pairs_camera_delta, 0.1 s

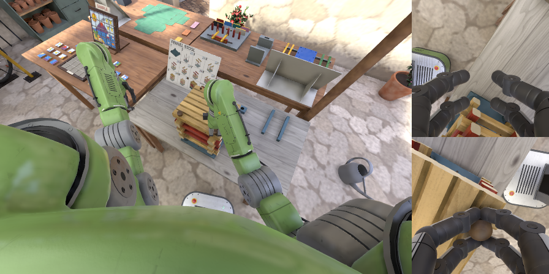R 42 -29 696, 0 44 90, -1 90 -44, 0, tips 19 -6 146, 18 7 146, -18 7 145, -18 -6 146. L -371 -160 722, 0 44 90, -2 -90 44, 24, tips 19 20 147, 18 -20 147, -18 -20 146, -18 21 147. Base. Camera 918, 0 -44 -90

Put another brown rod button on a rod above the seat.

R: position x=+0 y=+0 z=+0 grip=+6 thumb thumb_x=+0 thumb_y=-8 thumb_z=+0 index index_x=+0 index_y=+7 index_z=+0 middle middle_x=+0 middle_y=+7 middle_z=+0 ring ring_x=+0 ring_y=-8 ring_z=+0 | L: position x=+0 y=+0 z=+0 rotation rx=+0.0 ry=+0.1 rz=+0.1 grip=+1 thumb thumb_x=+0 thumb_y=+0 thumb_z=+0 index index_x=+0 index_y=+0 index_z=+0 middle middle_x=+0 middle_y=+0 middle_z=+0 ring ring_x=+0 ring_y=+0 ring_z=+0 | base forward=+0 left=+0 turn_left=+0.0
